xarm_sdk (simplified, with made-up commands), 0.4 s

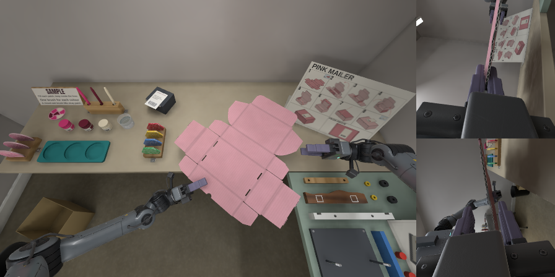R 478 -388 184, 10 99 -11, 15 -13 -98, 40. L 371 16 102, 33 -89 30, 27 -22 -94, 7. Base. Head 0 62. Camera 224 0 752, 47 0 -88, 0 -100 0
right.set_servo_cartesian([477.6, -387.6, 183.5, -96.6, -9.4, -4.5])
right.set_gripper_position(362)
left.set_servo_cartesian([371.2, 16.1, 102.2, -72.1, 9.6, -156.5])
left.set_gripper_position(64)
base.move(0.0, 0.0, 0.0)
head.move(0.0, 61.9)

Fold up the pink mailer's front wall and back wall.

right.set_servo_cartesian([483.6, -356.4, 171.6, -95.6, -9.3, -4.1])
left.set_servo_cartesian([372.1, 16.3, 102.3, -71.6, 9.4, -156.4])
left.set_gripper_position(0)
